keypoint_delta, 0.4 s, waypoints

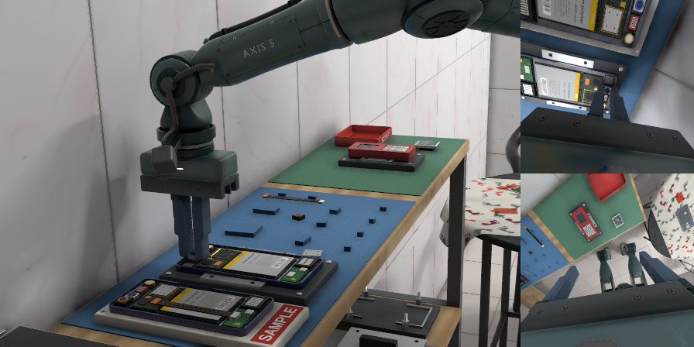R 301 100 1353, 0 100 0, 67 0 75, 110. L -97 348 883, -1 100 -1, -91 0 42, 11. Camera 382, -1 28 96, 100 4 0

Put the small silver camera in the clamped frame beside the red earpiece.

R500500500 L501501500493500504505500498
